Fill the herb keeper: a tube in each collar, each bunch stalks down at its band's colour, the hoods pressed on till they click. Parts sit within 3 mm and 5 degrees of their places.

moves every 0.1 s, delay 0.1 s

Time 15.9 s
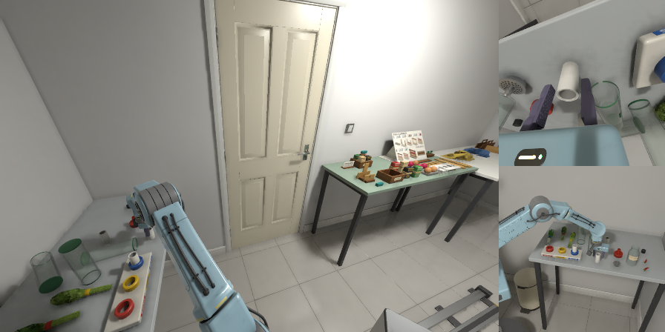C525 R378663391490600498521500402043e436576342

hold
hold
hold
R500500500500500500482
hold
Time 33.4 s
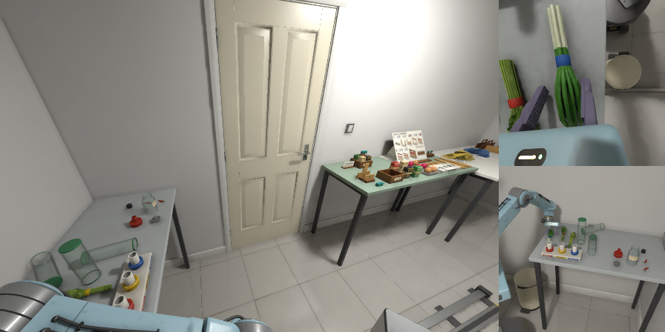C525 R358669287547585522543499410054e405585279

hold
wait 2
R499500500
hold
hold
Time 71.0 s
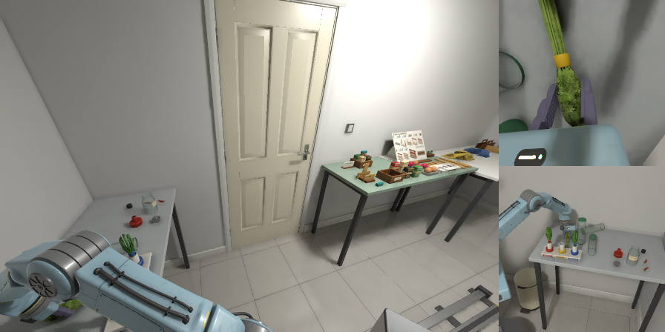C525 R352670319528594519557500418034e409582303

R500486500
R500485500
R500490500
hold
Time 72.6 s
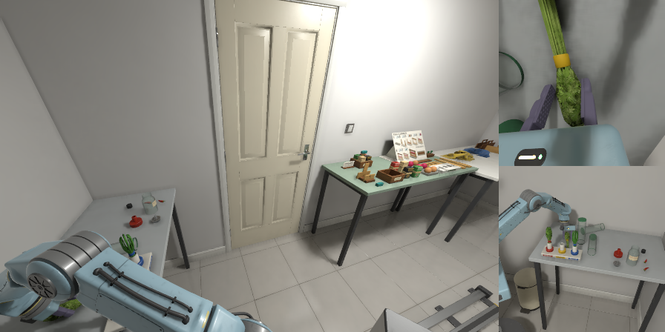C525 R352670319527594519557500418043e409582303

hold
R500500500500500500489
hold
hold
hold
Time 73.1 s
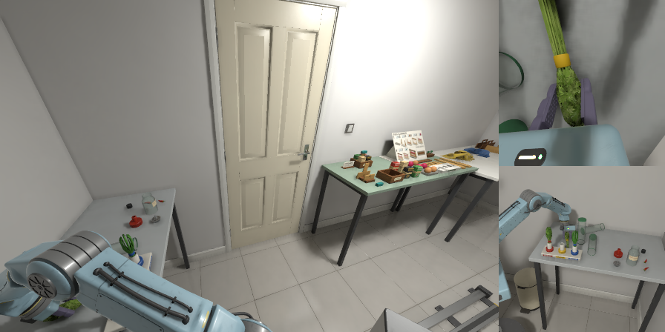C525 R352670319528594519557500418033e409582303

R500500500500500500497
hold
hold
hold
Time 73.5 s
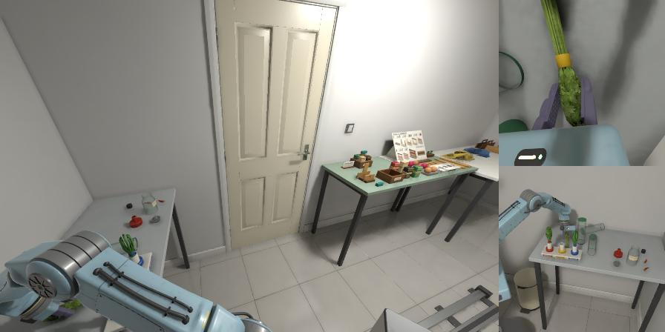C525 R352670319527594519557500418030e409582303

R500495500
R500490500
R500486500
R500485500
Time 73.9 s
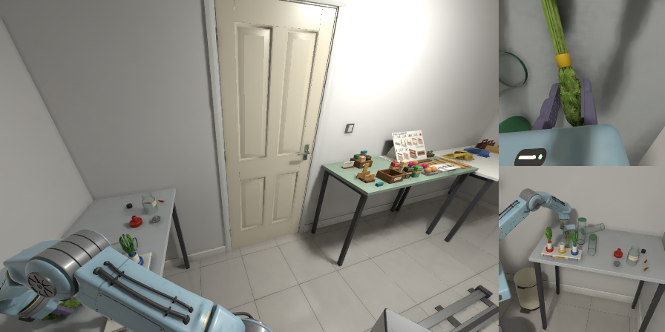C525 R352667319527594519557500418030e410581303

R500490500
hold
hold
R500486500
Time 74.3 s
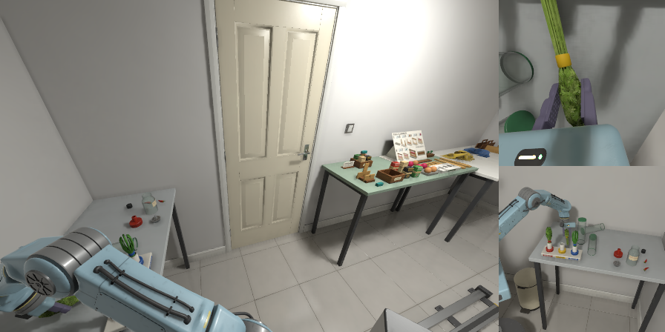C525 R352664319527594519557500418030e411579303

R501472500
R506460502499500502500
R514458504498500503500
R525460508496500505500
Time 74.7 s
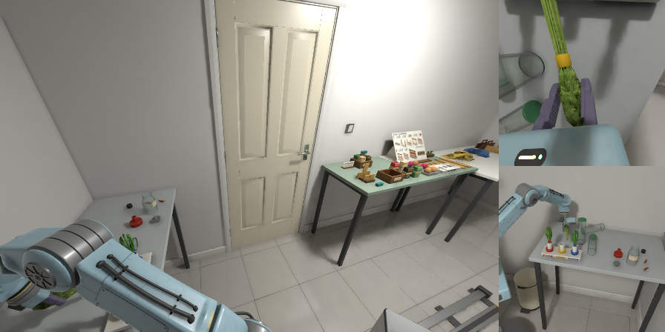C525 R355649320525595518557500418030e417569302

R534466511494500508500
R539474514493501510500
R541478515493501510500
R541480516492500512500
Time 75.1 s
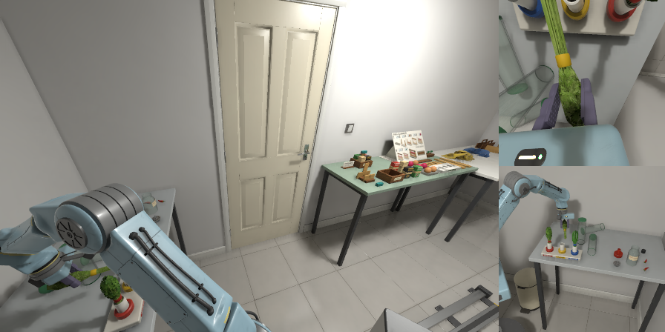C525 R371637326512599509556500417030e437551308

R539481518491500514500
R534484518490500514500
R530488518490500514500
R530493518490501514500
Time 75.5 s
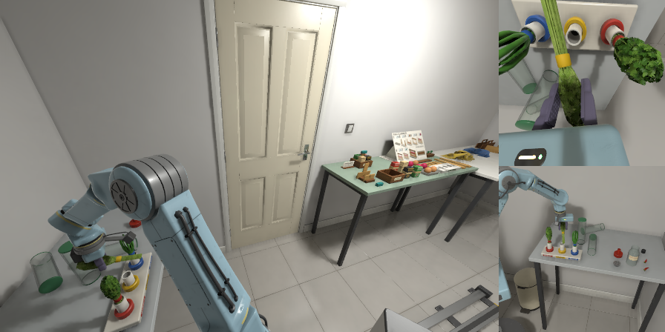C525 R385630332493600496556501417030e454541311

R531496518489501514500
R531499517490500514500
R529501516491500513500
R523501512493500510500
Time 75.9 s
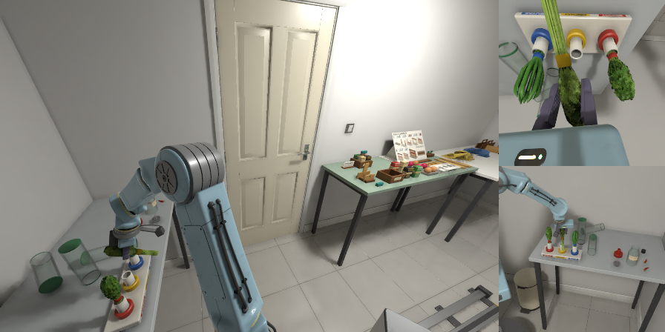C525 R398629339472594483555501417030e471537315

R515501508495500506500
R507501503
R503500501499500501500
hold
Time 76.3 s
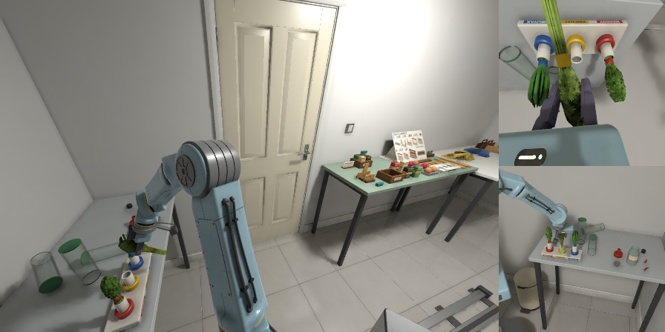C525 R404629342464591477555501417030e479536318

hold
hold
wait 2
R493493496495500507500
R486486491490500515500
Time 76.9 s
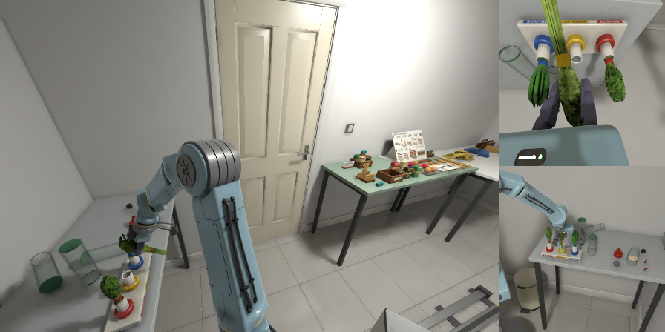C525 R403628342461588475555501417030e480536319

R483483489487500519500
R481483487485499522500
R481484488484499524500
R484487490484500523500e523522542
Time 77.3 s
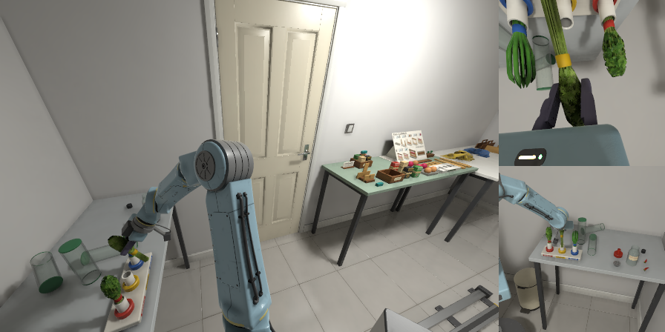C525 R395621337437565458556501417030e487540329

R487495492486500520500e520528547
R490506494489500516500e514533546
R494523496494500510500e506534541
R498535498
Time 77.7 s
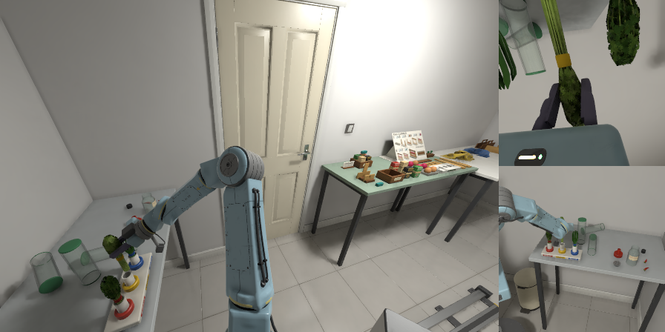C525 R390624334424542450555501417030e493553348

R500536500
R500533500
R500525500
R500517500
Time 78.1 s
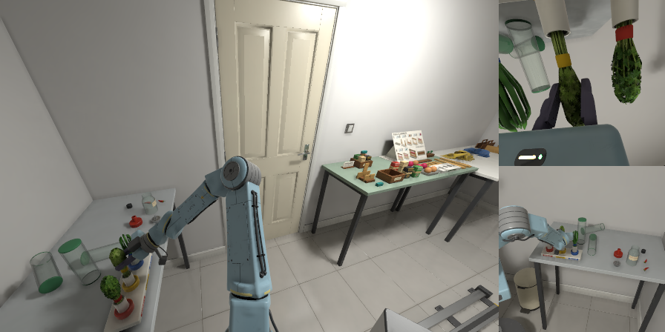C525 R390637334424541450555501417030e492564358

R501509500
hold
hold
hold
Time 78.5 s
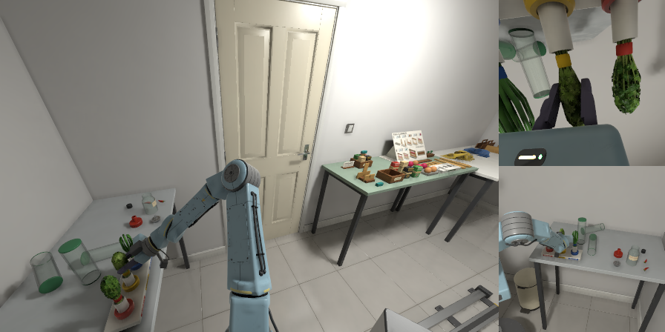C525 R390640334424542450555501417030e492566360

R500500500499500500518
hold
hold
hold
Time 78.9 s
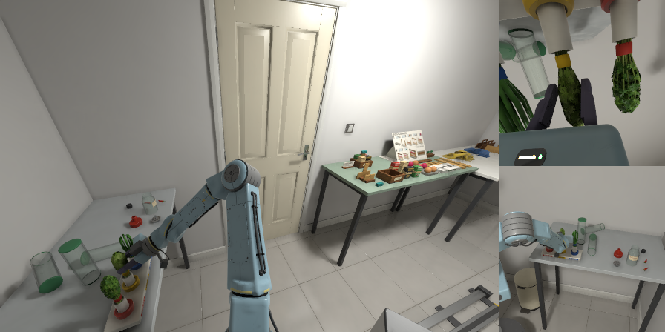C525 R390640334424541450555501417043e492566360

hold
hold
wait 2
R514500507
R528500515501500500500
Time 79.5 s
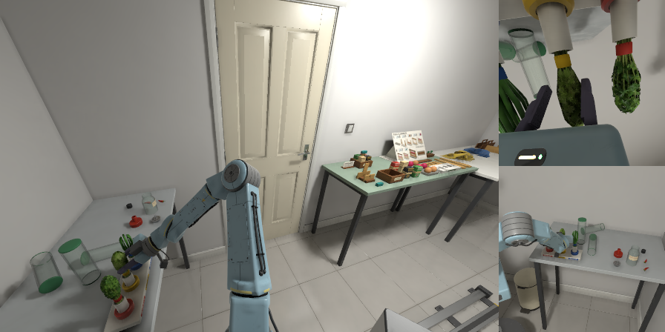C525 R391640334424541450556501417048e494566360

R534495521502500498500
R527489521505499496500
R513478516510497492500
R499467510514496489500
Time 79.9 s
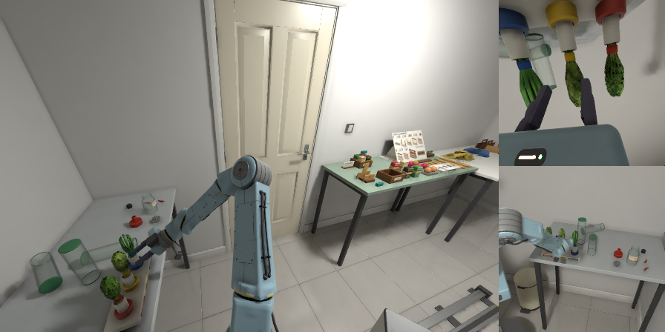C525 R404636343426547452556503417048e499555350

R484463504517495486500
R474463503518495483500
R466469501517496482500
R461477499515497484500
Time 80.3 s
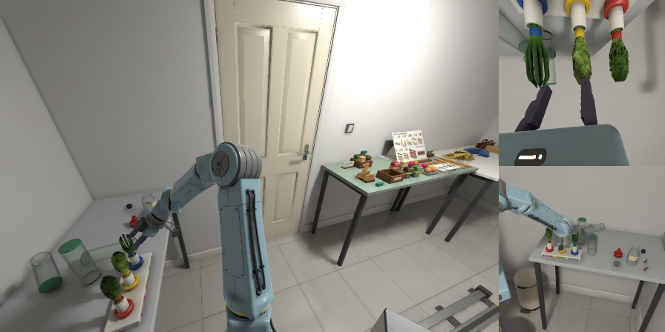C525 R396621345443572462563509423048e483540329

R459486499512498485500
R457493499511499486500
R455497498510500486500
R454500497510499485500
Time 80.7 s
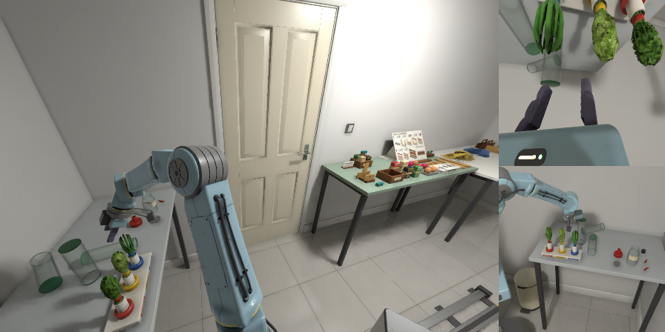C525 R378616345462589474567508426048e464543324

R453502497512499484500
R454504496513498483500
R460506495512497484500
R467508495510497486500
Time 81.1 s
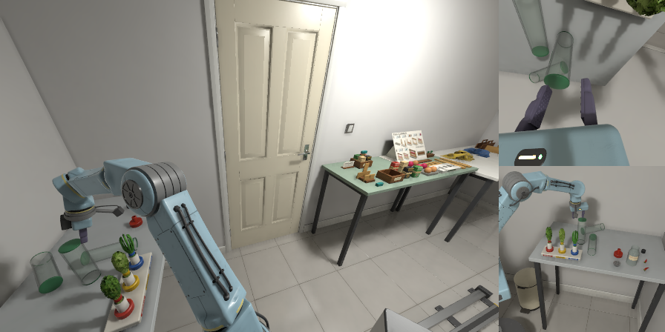C525 R359616343486598490570503429048e439555321

R477506496508498489500
R487503498505499494500
R495501500502499498500
hold
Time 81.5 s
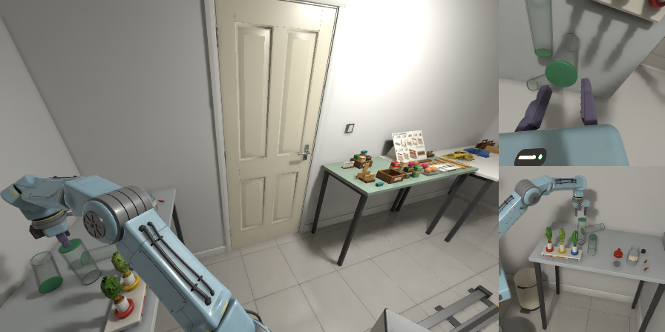C525 R350618342499600499572500431048e428564318

R500501500
hold
hold
hold
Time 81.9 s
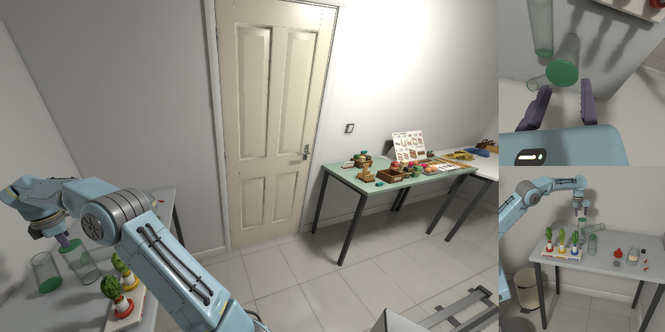C525 R350618342499600499573500431048e428564318

hold
R500502500500500500523
R500505500
R500506500
R500507501
R500510501
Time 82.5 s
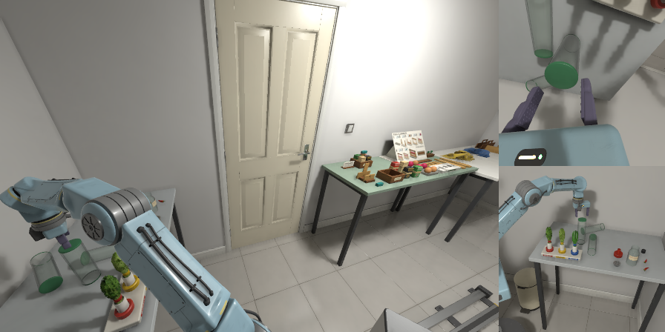C525 R350620342499600499573500431071e428564318

R500514500
R500520500
R500524500
R500526500
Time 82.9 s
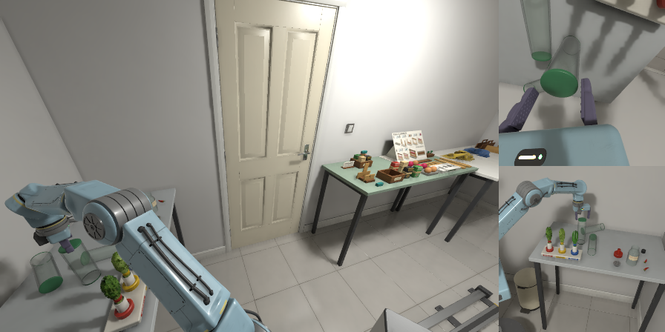C525 R350628342499600499573500431071e427565319

R499526500
R497521502
R496514504
R497506503
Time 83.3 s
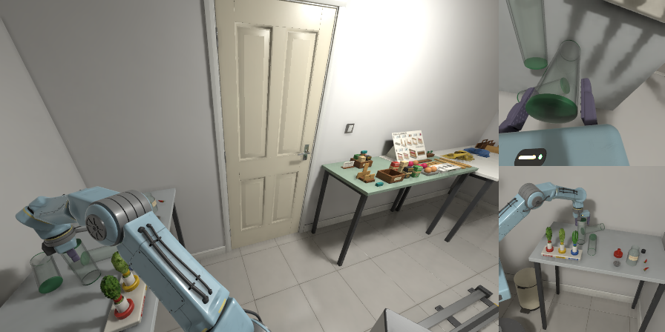C525 R349637343500600499573500431071e426568320

hold
hold
R500500500500500500473
hold
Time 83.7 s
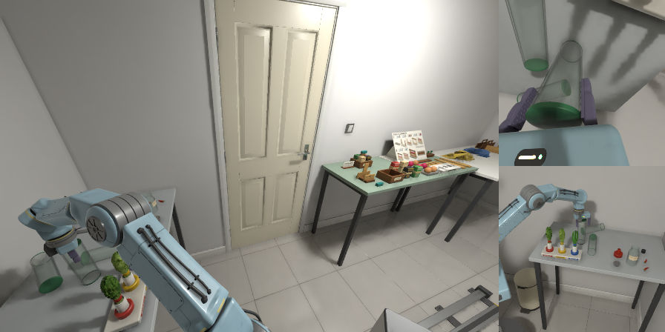C525 R349639343499600499573500431071e425569321

hold
hold
hold
hold
